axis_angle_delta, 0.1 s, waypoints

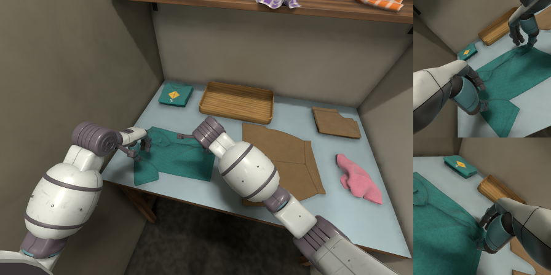R 623 38 857, 0 0 -100, 100 -9 0, 37, tips 21 29 153, 30 87 155, 6 87 155. L 529 297 903, -1 0 -100, -98 17 1, 29, tips 21 -33 153, 30 -83 155, 6 -83 155. Base. Camera 124 6 1528, 63 5 -78, 8 -100 0

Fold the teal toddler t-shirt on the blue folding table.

right position: 0.1 0.0 -2.0; rotation: 0.47 -0.86 0.17 0.2; gripper: 3.7; thumb: 0.0 0.0 0.0; index: 0.0 -0.1 0.0; middle: 0.0 -0.1 0.0
left position: 0.0 0.0 0.0; gripper: 3.0; thumb: 0.0 -0.1 0.0; index: 0.0 0.0 0.0; middle: 0.0 0.1 0.0
base: 0.0 0.0 0.0
